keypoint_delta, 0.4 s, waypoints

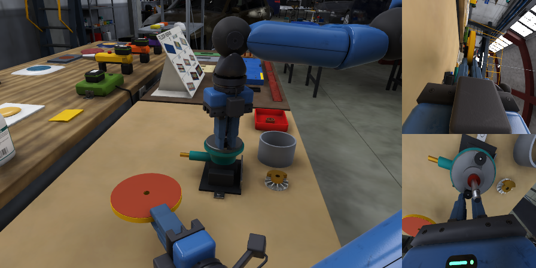R 60 295 558, 0 100 0, 94 0 33, 18. L -59 321 342, -51 0 86, 0 -100 0, 10. Base. Camera 416, 1 44 90, 100 -1 0

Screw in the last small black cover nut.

R491500501510501530492501471 L500500500500510500500489500 B500500500
